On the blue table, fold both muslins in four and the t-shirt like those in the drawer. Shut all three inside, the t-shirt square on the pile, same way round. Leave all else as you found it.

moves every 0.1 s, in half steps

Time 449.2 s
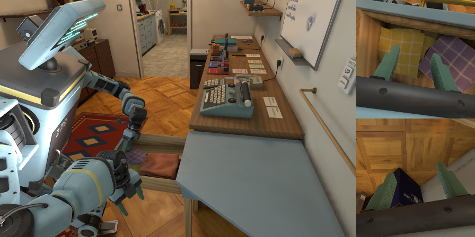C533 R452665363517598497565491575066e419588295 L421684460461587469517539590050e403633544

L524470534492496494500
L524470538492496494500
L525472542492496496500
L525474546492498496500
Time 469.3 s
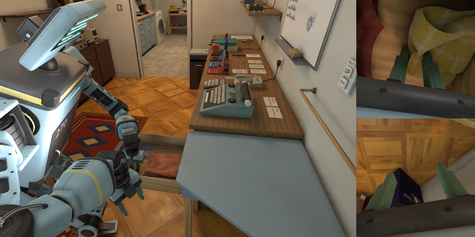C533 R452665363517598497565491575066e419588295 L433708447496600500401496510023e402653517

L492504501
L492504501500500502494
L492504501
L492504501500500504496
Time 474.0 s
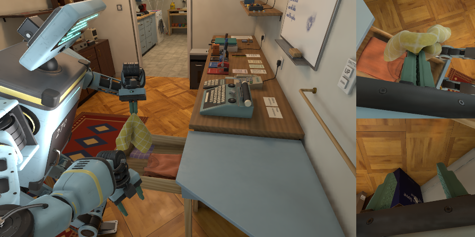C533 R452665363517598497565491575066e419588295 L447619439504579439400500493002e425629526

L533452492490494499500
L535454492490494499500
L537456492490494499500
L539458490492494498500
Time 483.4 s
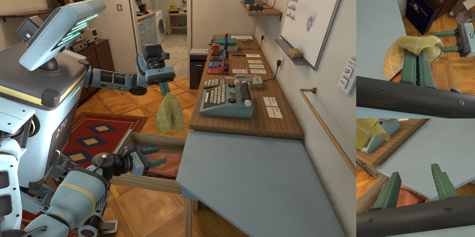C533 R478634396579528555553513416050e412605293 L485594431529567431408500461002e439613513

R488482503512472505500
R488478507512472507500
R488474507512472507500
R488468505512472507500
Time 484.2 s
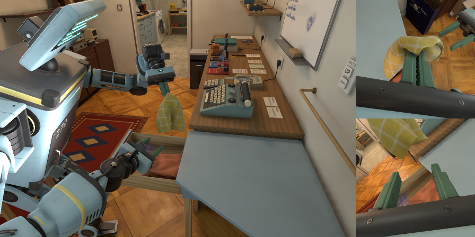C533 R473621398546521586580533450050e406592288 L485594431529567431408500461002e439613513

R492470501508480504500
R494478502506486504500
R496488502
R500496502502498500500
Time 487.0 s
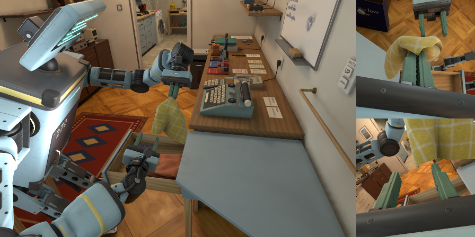C533 R468617402514492599594531489050e411600292 L487594422476567430405500532002e446601496

R496502504506494496500 L502500492500520498500
R496500504504494496495 L502500494500518500500
R496500502504494498500 L502500496502514500500e505472488
L500500496500510500500
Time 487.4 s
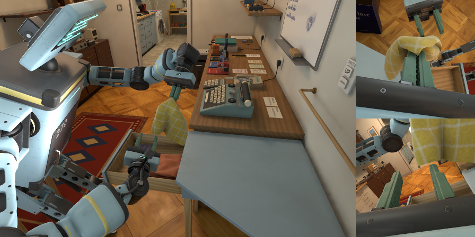C533 R467617403510488599595529494045e413601293 L488594421467567433410500544002e448595491

hold
L500500500500502500500
hold
hold
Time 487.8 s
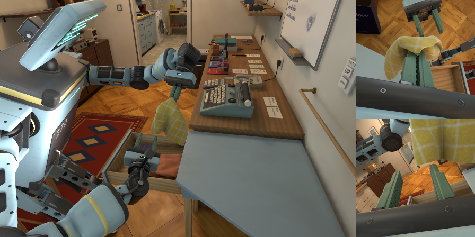C533 R467617403510488599595529494045e413601293 L488594421466567434411500545002e448594491

hold
hold
hold
hold
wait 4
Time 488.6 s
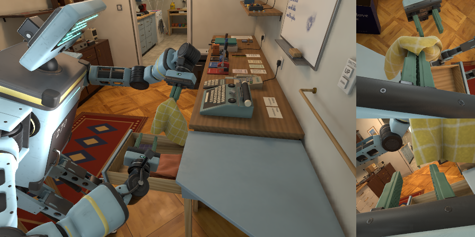C533 R467617403510489599595529494045e413601293 L488594421466567434411500545002e448594491

R500506502504500498500
R500512502510502497500
R498514502514504497500
R498514502516504495500
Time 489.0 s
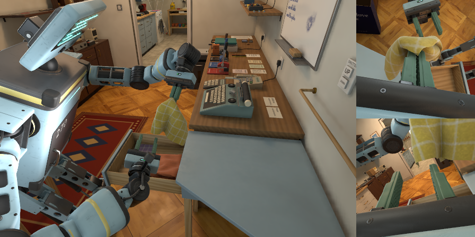C533 R467619403511482598596528494045e412605294 L488594421466567434411500545002e448594491

R498512504518504495500
R500512506520504495500
R500508508520504495500
R500504508520506495500
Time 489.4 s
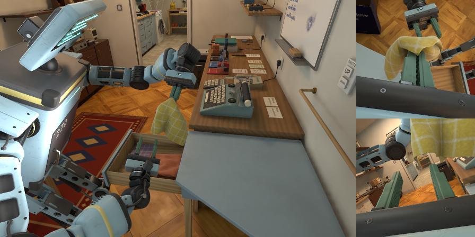C533 R466622405513468594597525495045e413614297 L488594421466567434411500545002e448594491

R499502510520506493500
R501500510520506493500
R501498512518504495500
R501496512514504497493
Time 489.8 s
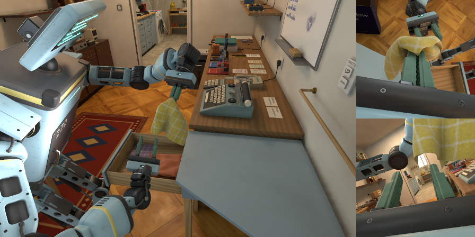C533 R466622407514453587598521495045e413622302 L488594421466567434411500545002e448594491

R503490516510502499500
R503484522
R504480524
R504478526
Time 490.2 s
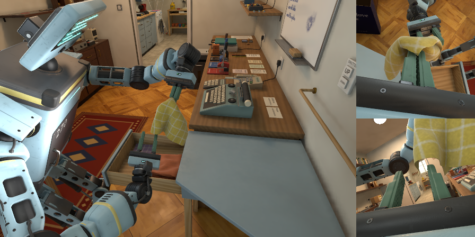C533 R467618411515449585598520495038e415624305 L488594421466567434411500545002e448594491

R504482524
R503484520500500500496
R501488514
R501492510
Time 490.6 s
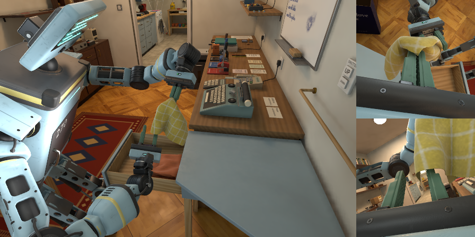C533 R468615416515449585598520495034e417625307 L488594421466567434411500545002e448594491

R502496506
hold
hold
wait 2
R500500500498500500492
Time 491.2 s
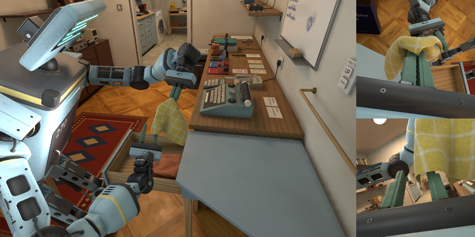C533 R468614417515450585598520495034e418625307 L488594421466567434411500545002e448594491

hold
R500500500500500500500
hold
R500500500500500500491
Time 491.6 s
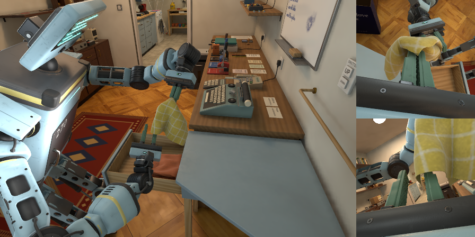C533 R468614417515450585598520495019e418625307 L488594421466567434411500545002e448594491

hold
hold
hold
R500500500500500500492
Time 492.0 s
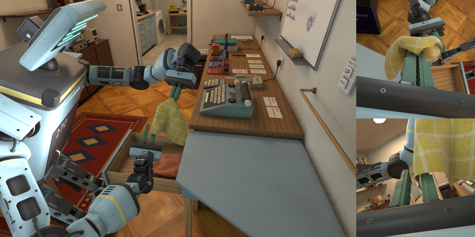C533 R468614417515450585598520495017e418625307 L488594421466567434411500545002e448594491

hold
hold
hold
R500500500500500500495
hold
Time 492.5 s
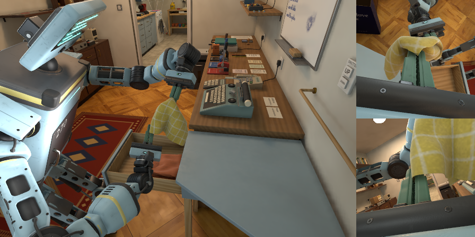C533 R468614417515450585598520495002e418625307 L488594421466567434411500545002e448594491

hold
hold
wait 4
R500498498496502500500 L500502500
R502494498490504499500 L502504502500498500500
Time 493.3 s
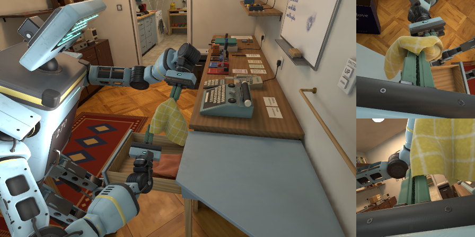C533 R468614416516452586598520494002e417625307 L488594421466567434411500545002e448594491

R502488496482508501500 L504506502500496500500
R502486494478508501500 L504506502498494500500
R504486492476510501500 L504506504498494500500
R506484492474510500500 L506508504500494502500
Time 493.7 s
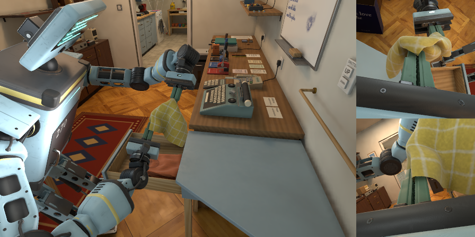C533 R469611415522467592597519484002e416618301 L489595422469566432409500541002e447596492

R504482492474510500500 L506510504500494502500
R504484492474510500500 L504510504500492500500
R504484492472510500500 L504508504498492500500e497508518
R504484492472510500500 L506506504498494500500
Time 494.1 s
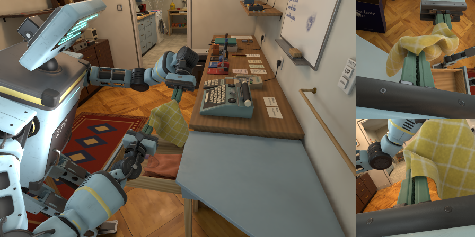C533 R470607413529487595595515473002e414608296 L490597422473566430407500536002e447598495

R504486492474510500500 L506508506500494500500
R505486490474510500500 L506510504500492500500
R505484490474510500500 L506508504498494500500
R505484490474510500500 L504508504498494500500
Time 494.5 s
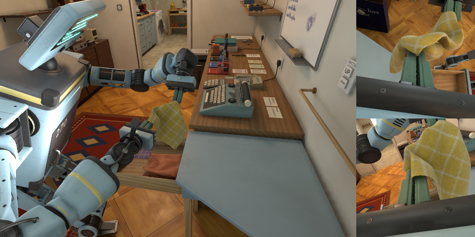C533 R471604411537506593592509463002e414595293 L491599424476565428405500532002e446600497

R505484490474510500500 L504508504500494500500
R505486490474508500500 L504508504500494500500
R505486490474508500500e502420502 L506508504500494500500
R507482488474510500500 L506508504500492500500
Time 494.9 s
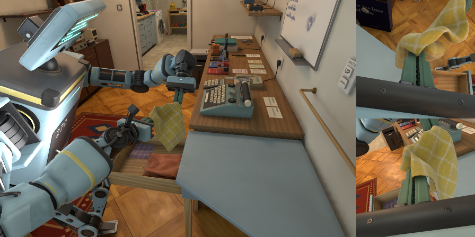C533 R472601409543524587590501456002e415578292 L492601424480565427404500527002e446602499

R505482490474510500500 L506508504498492500500
R505482488472510498500e497438512 L504506504498494500500
R505484488474510498500e497456510 L504508504500494502500
R505484488476510501500e498466506 L506508504500494502500
